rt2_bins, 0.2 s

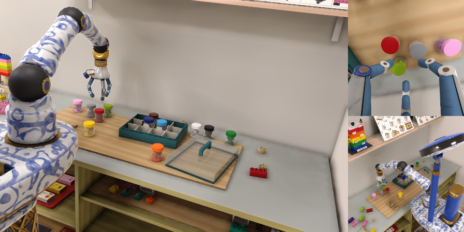R 642 142 119, -1 -1 -100, 69 72 -1, 59, tips 0 -37 146, 33 19 147, -33 19 147. Base. Camera -629 -697 625, 88 31 -36, 36 -93 10

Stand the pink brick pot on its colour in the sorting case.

0 127 164 128 129 128 120 148 128 128 128 128 128 128 128 128 128 128 128 128
